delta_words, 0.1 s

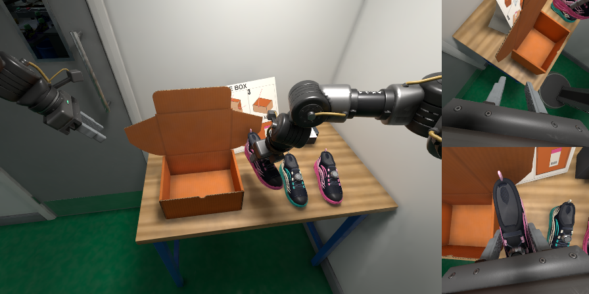R 133 509 479, -16 89 43, 93 0 36, 52. L -338 376 446, 40 88 23, 50 0 -87, 40. Base. Camera 695, 0 70 72, 100 0 0

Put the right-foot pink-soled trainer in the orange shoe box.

R left 26 up 5 near 3 ccw 11 close 8 L right 0 B500500500
